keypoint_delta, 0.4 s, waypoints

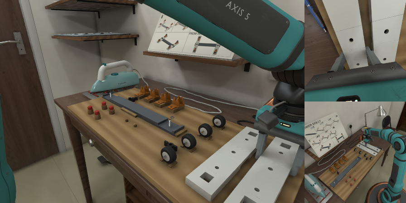R 281 290 328, 0 100 1, -67 0 74, 59. Camera 1084, -1 38 93, 100 2 0

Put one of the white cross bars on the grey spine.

R475454525494501507507501493
